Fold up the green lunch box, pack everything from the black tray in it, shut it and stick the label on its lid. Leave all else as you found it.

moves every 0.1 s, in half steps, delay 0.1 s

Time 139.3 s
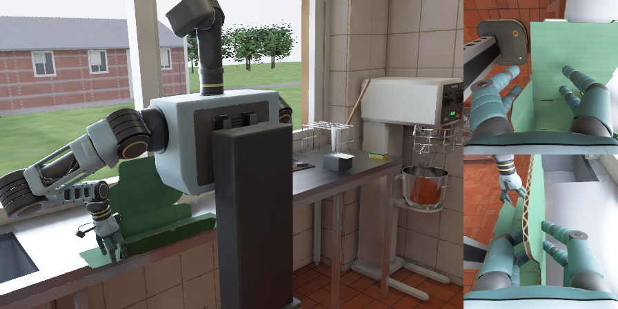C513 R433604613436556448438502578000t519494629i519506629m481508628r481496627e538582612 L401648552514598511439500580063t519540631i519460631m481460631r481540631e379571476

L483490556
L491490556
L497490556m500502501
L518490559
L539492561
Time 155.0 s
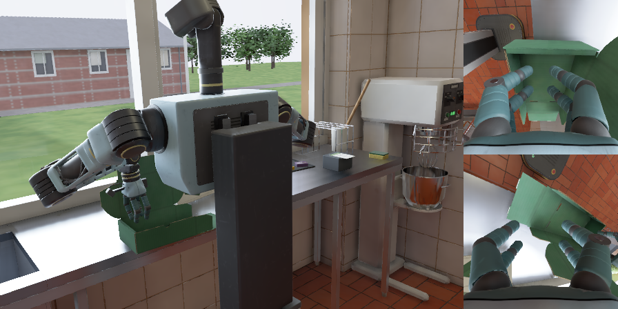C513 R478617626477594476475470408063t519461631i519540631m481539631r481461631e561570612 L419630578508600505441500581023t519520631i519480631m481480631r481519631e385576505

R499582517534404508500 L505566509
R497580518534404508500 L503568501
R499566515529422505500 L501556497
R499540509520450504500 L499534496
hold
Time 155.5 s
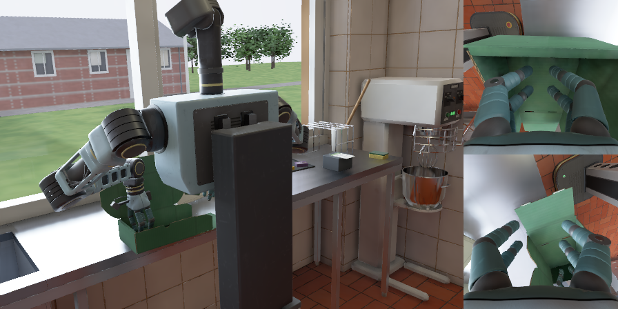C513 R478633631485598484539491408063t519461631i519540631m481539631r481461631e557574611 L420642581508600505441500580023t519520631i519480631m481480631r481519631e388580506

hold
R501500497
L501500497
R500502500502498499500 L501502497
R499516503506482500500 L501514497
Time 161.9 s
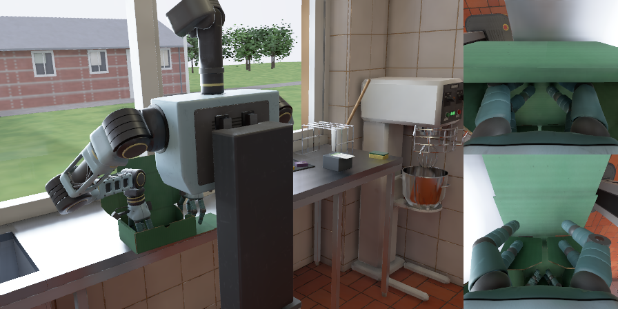C513 R455646609486599490558500418063t519461631i519540631m481539631r481460631e538587607 L419650582506600505442499582008t519513628i519489628m481483630r481518631e391582508

R458504457m500500501
R482502478r500499500
R526498515
R568494545m500501500
R596490567
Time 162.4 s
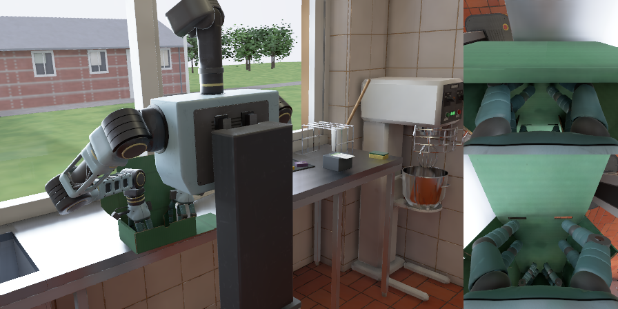C513 R452646605486599490558500418063t519461631i519540631m481538632r481460631e537587607 L419650582506600506442499582008t519513628i519489628m481483630r481518631e391582508

R608488572502504499500
R615486561508516504500
R618486545517530507500
R614488521525544513500
R608490502531552517500
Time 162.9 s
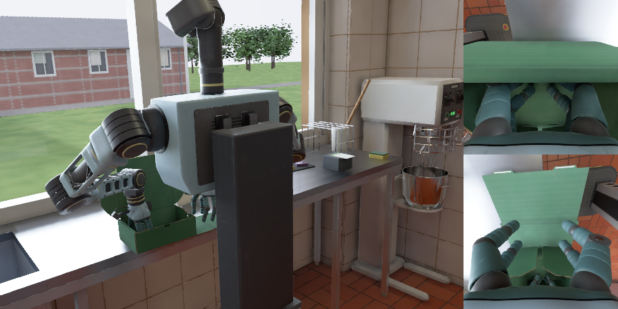C513 R475644617482598498548507413063t519461631i519540631m481539631r481460631e562576607 L419650582506600505442499582008t519513628i519489628m481483630r481518631e391582508

R600492490533556518500
R592492484533556518500
R579492484529550518500
R563492486524542515500
R539494489516528510500
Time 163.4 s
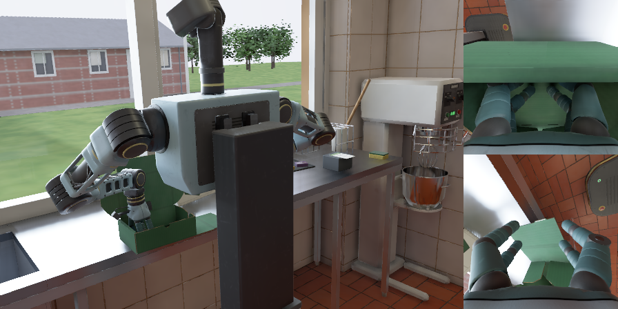C513 R495642617475592529510532406063t519461631i519540631m481540631r481460631e579560603 L419650582506600505442499582008t519513628i519489628m481483630r481518631e391582508

hold
hold
R500500500
hold
hold
hold
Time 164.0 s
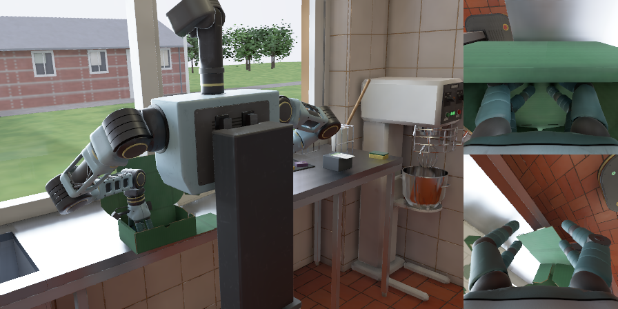C513 R499641616475590536501537407063t519461631i519540631m481540631r481460631e580558602 L419650582506600505442499582008t519513628i519489628m481483630r481518631e391582508

hold
hold
R496500499
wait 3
R504520492512504511500
R508542487524508522500
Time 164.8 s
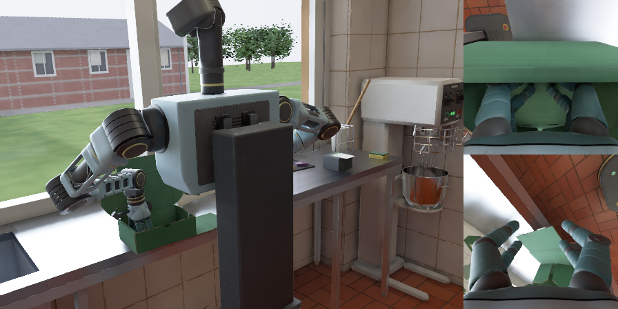C513 R498641617475590536501537407063t519461631i519540631m481540631r481460631e580558602 L419650582506600505442499582008t519513628i519489628m481483630r481518631e391582508

R510558484528508527500
R506558485527506525500
R503552489521506520500
R500542494516504516500
R490528508509502510500
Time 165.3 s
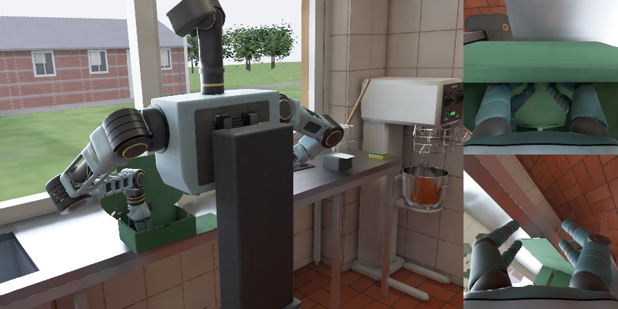C513 R500652615464577552489552415063t519461631i519540631m481540631r481460631e581567596 L419650582506600505442499582008t519513628i519489628m481483630r481518631e391582508

R479514526
R469504540
R466500543
R475500532
R485496518498500501500
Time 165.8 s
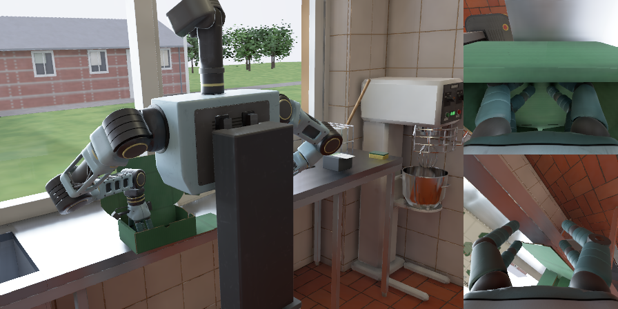C513 R495655621462575555487554417063t519461631i519540631m481540631r481460631e579571596 L419650582506600505442499582008t519513628i519489628m481483630r481518631e391582508

R492482509491494499500
R492464507480488498500
R489450506474484498500
R485444507470480497500
R477450501465472495500
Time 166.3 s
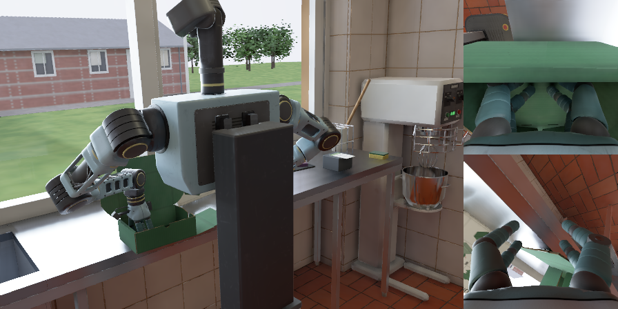C513 R493649623459580544493545411063t519461631i519540631m481541631r481460631e580562601 L419650582506600505442499582008t519513628i519489628m481483630r481518631e391582508

R465456497458466495500m500499499
R456460494456462494500
R449462492454458496500
R442464485461456498500
R438468478468452500500m500498500
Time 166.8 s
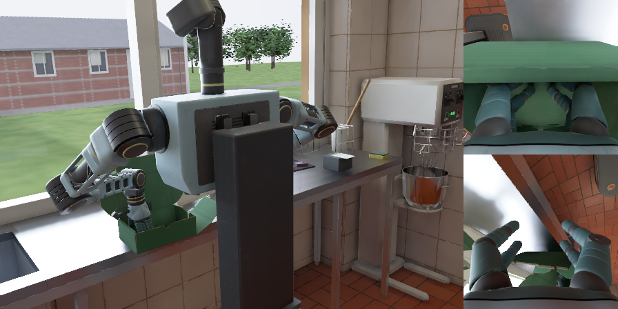C513 R487642622457590510517519403063t519460631i519540631m481541630r481460631e576558606 L419650582506600505442499582008t519513628i519489628m481483630r481518631e391582508

R437472475473452501500
R440476471477452501500m500497501
R454478463485458507500
R469480451494466513500
R482482441499474517500
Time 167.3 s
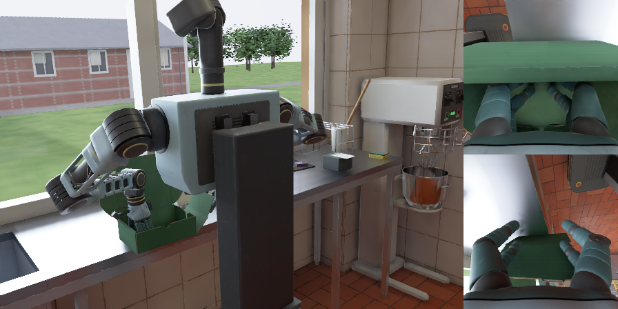C513 R476636616457589482547504412063t519460631i519540631m481539631r481460631e570565609 L419650582506600505442499582008t519513628i519488628m481483630r481518631e391582508

R489484436504478520500
R481488437518480528500m500501500
R472492440529484537500m500502500
R472494454525488532500r500501500
Rm500502500r500502500
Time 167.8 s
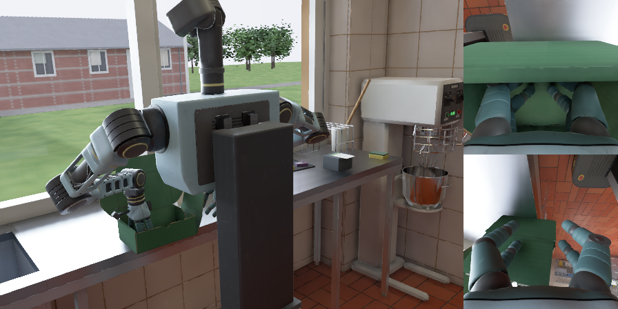C513 R472634605445582484557523421063t519460631i519540631m481538631r481459631e574563606 L419650582506600505442499582008t519513628i519488628m481483630r481518631e391582508

hold
Rr500502500
hold
Rr500502500
hold
R497498497
R490492495504506494500r500502500
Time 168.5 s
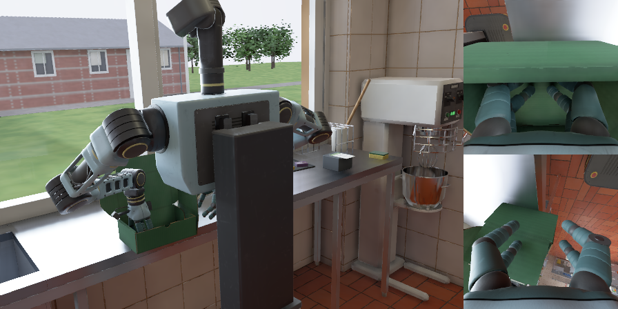C513 R471633603440579485557529423063t519460631i519540631m481540631r481460631e574563606 L419650582506600505442499582008t519513628i519488628m481483630r481518631e391582508

R484484490509510489500
R477476489512516485500
R475474487514516485500
R468480479516518484500
R461488473518516486500
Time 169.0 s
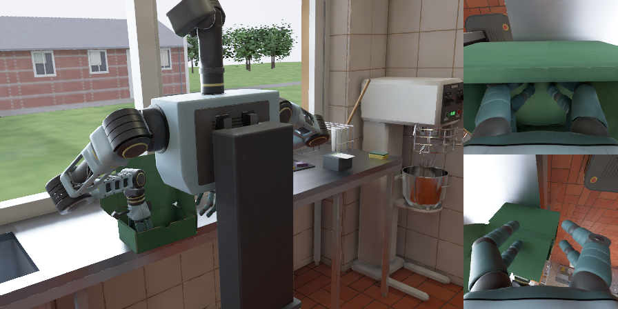C513 R468630601446584495553530421063t519460631i519540631m481540631r481461631e571568606 L419650582506600505442499582008t519513628i519488628m481483630r481518631e391582508

R461500471514512485500r500500501
R464512474510504486500r500499501
R472524484502496480500
R481532494494490477500
R487536498491492472500r500499500
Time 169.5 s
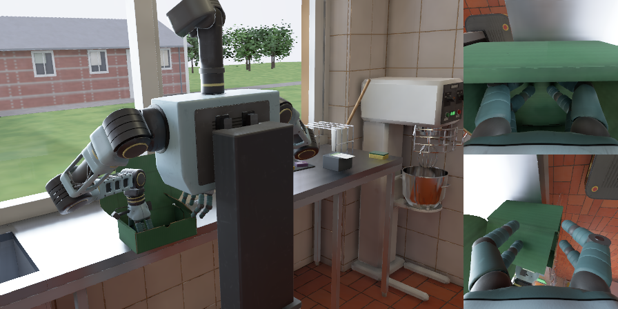C513 R462631597455589504553530420063t519460631i519540631m481540631r481461631e560579606 L419650582506600506442499582008t519513628i519488628m481483630r481518631e391582508

R491538499490496470500
R491538499493500466500
R493538498496504461500
R493538498496504457500
R496538499498504454500
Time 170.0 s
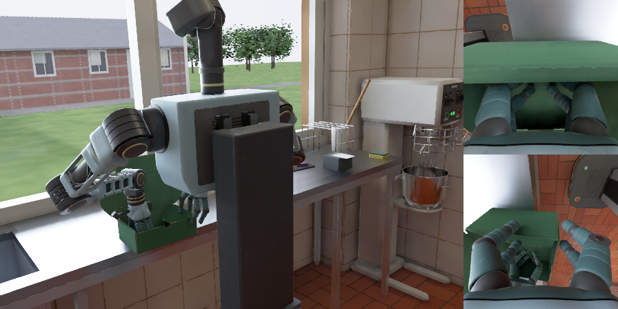C513 R460638597476597499559514420063t519460631i519540631m481540631r481458631e547584607 L419650582506600506442499582009t519513628i519488628m481483630r481518631e391582508

R494534500499502454500
R496526499504500454500r500502500
R499514503513500456500r500502500
R506508504520500458500r500502500
R511506507526500458500
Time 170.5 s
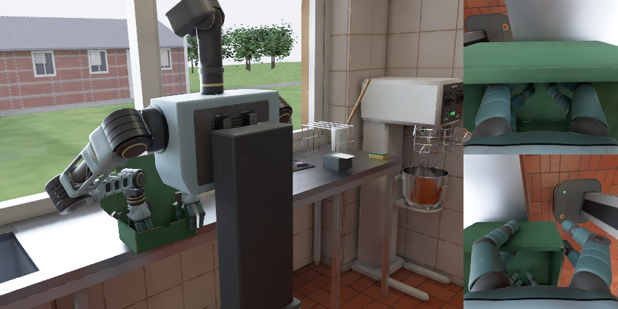C513 R459643596506600502560498420062t519461631i519540631m481540631r481459631e530587607 L419650582506600506442499582009t519513628i519488628m481483630r481518631e391582508

R513508508528500457500t499499500
R511508507526500458500t499498500r500503502e426490499
R508510506523500463500e432482504
R506510504517500473500e447480507
R503508503510500484500t499499500e468484506
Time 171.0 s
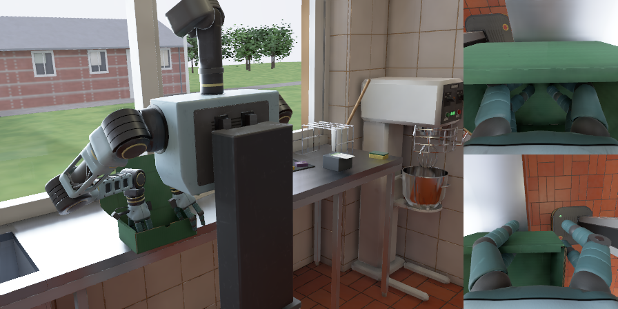C513 R461644598530594518559497420063t519460631i519540631m481540631r481460631e518585607 L419650582506600505442499582009t519513628i519488628m481483631r481518631e391582508

R505508503r500502501
R505508503502500493500
R505510503494500502500
R504510501485500513500
R503510501480502521500
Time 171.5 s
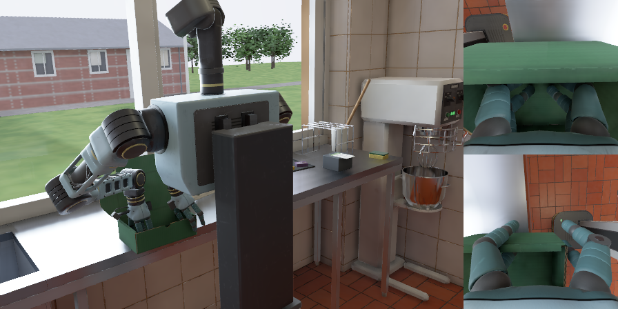C513 R461644598528594518559498419064t518460631i519540631m481540631r481461631e520584609 L419650582506600506442499582009t519513628i519488628m481483631r481518631e391582508

R502504499478502528500
R499480496485500543500
R500452494493498555500t500501500
R503430495492498553500r500499500e601478513
R506424500487498542500t501501500r500498499e590474510
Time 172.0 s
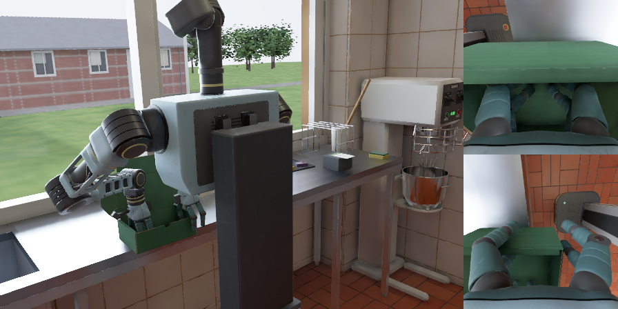C513 R461641597501600508559506419064t518459631i519540631m481540631r481462632e536582612 L419650582506600505442499582009t519513628i519488628m481482631r481518631e391582508

R516442511483496531500
R523468520485496524500
R520496516
R513514508494500508500
R503524503
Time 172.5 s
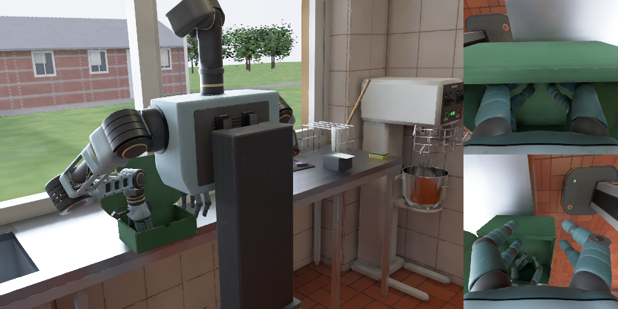C513 R464633599481598499559510420063t519460631i519540631m481540631r481460631e550577612 L419650582506600505442499582009t519513628i519488628m481483631r481518631e390582508

R500526500
R500524500
hold
Rr500501502
R499518503
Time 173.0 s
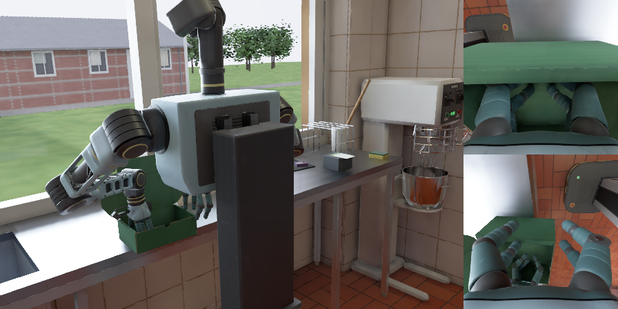C513 R465634599477597499558513420063t519460631i519540631m481540631r481459629e552577612 L419650581506600506442498582011t519515628i519488628m481482631r481518631e391582508

hold
Rr500502503
hold
Rr500503503
R499516503 L499500496
R499512503 L499468496
R499510503 L499434498499498496500m500499500
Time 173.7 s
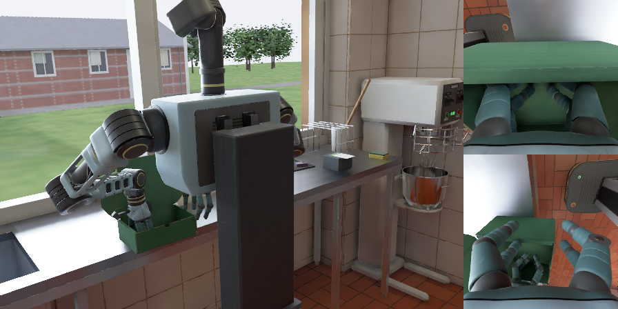C513 R465634599477597500558514420063t519460631i519540631m481540631r481459631e552577612 L419650581506600505442499582015t519517630i519485629m481482631r481518631e390582507

Rr500503502 L500406500t500502501i500497501m500498500r500501500
Rr500502502 L506400492501496497500i500498501
R502512499 L513406477501498496500
L524428456502498493500r500501500
Rr500501502 L536456436505500490500e475488449
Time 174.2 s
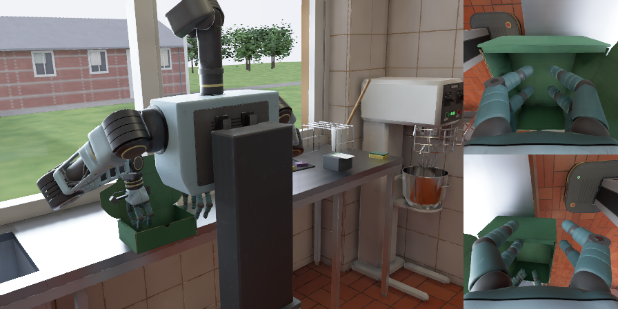C513 R464634600478597499558513420063t519460631i519540631m481540631r481461632e552577612 L420632579508599507441499581022t519519631i519481631m481480631r481519631e385577504

Rr500500501 L541488425505500490500
L541516425505500490500
L533538441504500492500
L520550464
Rr500500501 L510546484
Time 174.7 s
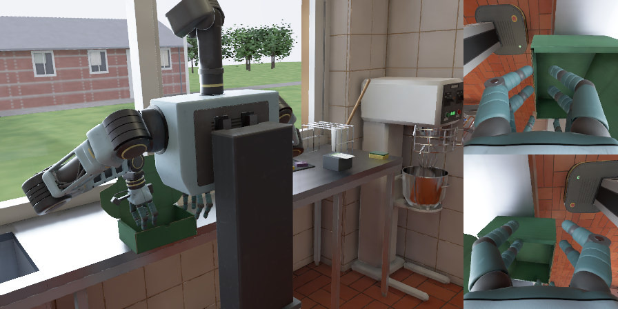C513 R464634600478597499558513420063t519460631i519540631m481540631r481461632e552577612 L427632566514598511441499581023t519519631i519480631m481480631r481520631e383578493

L503530495
hold
hold
hold
Rr500499500
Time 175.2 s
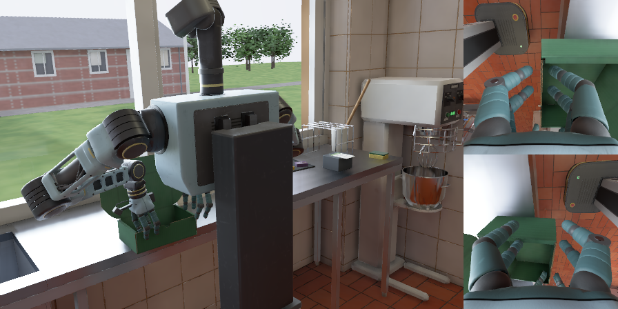C513 R464634600478598499558513420063t519460631i519540631m481540631r481461631e552577612 L428637565514598511441500581023t519519631i519480631m481480631r481520631e383579492

hold
hold
L501502502
L501502504
hold
hold
Rr500499502
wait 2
R515472514493500492500 L500508500t500495500i500505500m500504500r500495500
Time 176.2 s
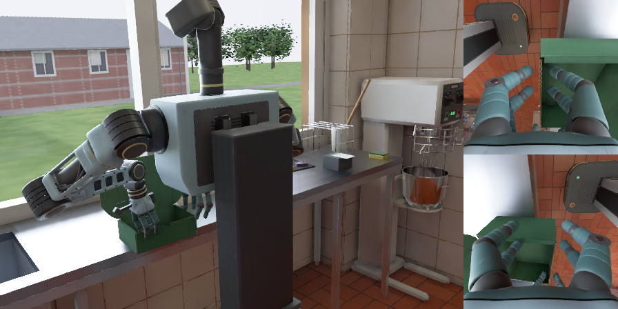C513 R464634600478598499558513420063t519460631i519540631m481540631r481460631e552577612 L428637565514598511441500581023t519519631i519480631m481480631r481520631e384579492

R533438529490502489500r500498501 L500514500
R560422554487510487500 L502520499t500495500i500505500m500504500
R590434567485522486500r500500499 L503520497t500495500i500505500m500504500r500495500
R605456564487542485500r500501499 Lt500495500i500505500m500504500r500495500
R611474554491562486500 Lt500495500i500505500m500504500r500495500
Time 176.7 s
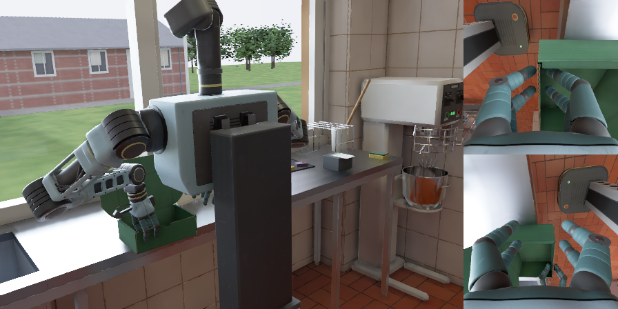C513 R477623610485599493550501413063t519460631i519540631m481540631r481459632e562566614 L428640565514598511441500581008t519512631i519487631m481486631r481513631e384580492

R607484545496576487500 Lt500495500i500505500m500504500r500495500
R606490539498582486500 L499502498t500495500i500505500m500504500r500495500
R600490536498584488500 Lt500495500i500505500m500504500r500495500
R600490534498582488500 Lt500500499i500501500m500504500r500495500
R600490534498582488500 Lt500501499i500500499m500504500r500499500
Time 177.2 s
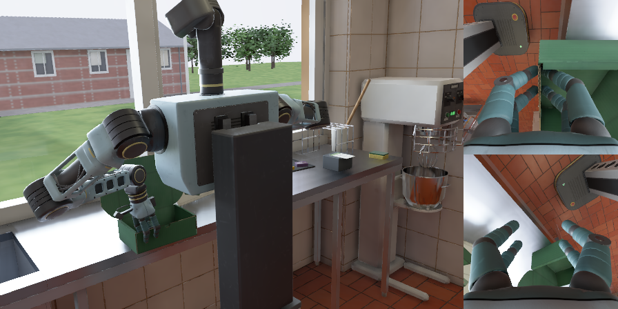C513 R501620620491600498489497401063t519460631i519540631m481540631r481460631e577548608 L428641565514598511441500581001t519507631i519491632m481490631r481507632e384580492

R602492534498582488500 L501496497503500501500t500493497i500510495m500508497r500492496
R600492534498582488500 L508476499511504507500t500483492i500524487m500521488r500478487
R597492533500580487500 L518454503521508514500t500475486i500535477m500532478r500466476
R587492528501572489500 L525454513521514514500t500475484i500537473m500534474r500465473
R573492522499560490500 L528468522516516510500m500533476
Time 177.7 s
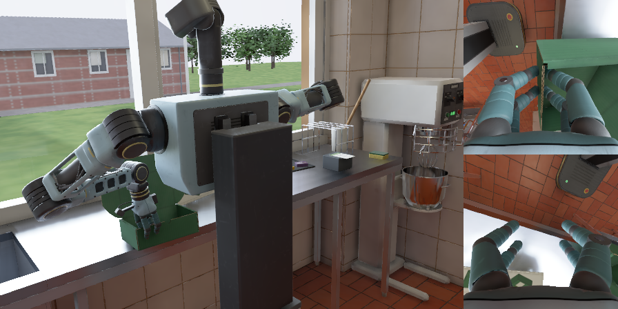C513 R519619626497600500441498419063t519460631i519540631m481540631r481460631e584531600 L430635566509598518444490582000t519505630i519493631m481493630r481506631e384580492

R547494514500540494500 L520484521
R524496509 L510494511503508501500i500536474m500532477
L503498503
hold
hold
